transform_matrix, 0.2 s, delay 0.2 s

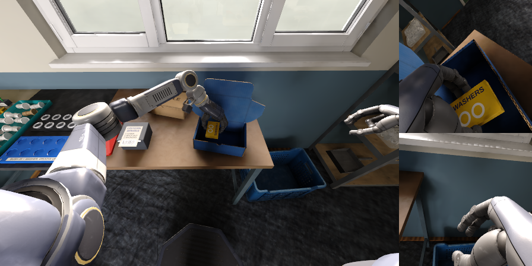R 521 -442 215, 16 48 -86, 98 -18 9, 29, tips 14 25 124, 24 69 126, 6 69 125, -10 40 66, -22 39 59. L 541 26 95, -1 0 -100, 3 100 0, 50, tips 15 -14 124, 24 -79 125, 6 -79 125, -10 -43 56, -22 -42 51. Base. Head 10 50. Camera 110 11 575, 63 11 -77, 17 -99 0
right matrix: 0.111 0.980 0.162 0.521 0.860 -0.177 0.479 -0.442 0.498 0.086 -0.863 0.215; gripper: 0.029; thumb: 0.014 0.025 0.124; index: 0.024 0.069 0.126; middle: 0.006 0.069 0.125; ring: -0.010 0.040 0.066; little: -0.022 0.039 0.059
left matrix: -1.000 0.025 -0.010 0.541 0.025 1.000 0.001 0.026 0.010 0.001 -1.000 0.095; gripper: 0.050; thumb: 0.015 -0.014 0.124; index: 0.024 -0.079 0.125; middle: 0.006 -0.079 0.125; ring: -0.010 -0.043 0.056; little: -0.022 -0.042 0.051
base: 0.000 0.000 0.000
head: 0.173 0.874

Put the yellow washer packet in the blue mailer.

right matrix: 0.111 0.981 0.162 0.520 0.861 -0.176 0.478 -0.442 0.497 0.087 -0.864 0.215; thumb: 0.014 0.024 0.124; ring: -0.010 0.041 0.066; little: -0.021 0.039 0.059
left matrix: -1.000 0.024 -0.004 0.544 0.024 1.000 -0.001 0.024 0.004 -0.001 -1.000 0.037; gripper: 0.035; thumb: 0.015 -0.029 0.122; index: 0.024 -0.071 0.125; middle: 0.007 -0.072 0.123; little: -0.021 -0.041 0.052
head: 0.171 0.874
